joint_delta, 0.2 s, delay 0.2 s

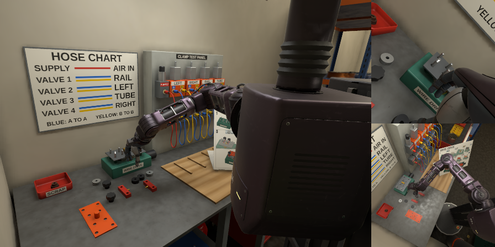R joints 75 82 -99 110 39 -62 88, 440 -428 87, 0 -1 -100, 75 -66 0, 44, tips 13 13 104, 20 69 105, 5 69 105, -8 34 55, -18 32 50. Torso joints 727. Base. Camera 203 325 497, 4 -95 -30, -100 -5 4

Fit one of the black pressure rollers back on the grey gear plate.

R471464426491414538605502t499497500i500500500m500499500r500500501l500500500 B500500500
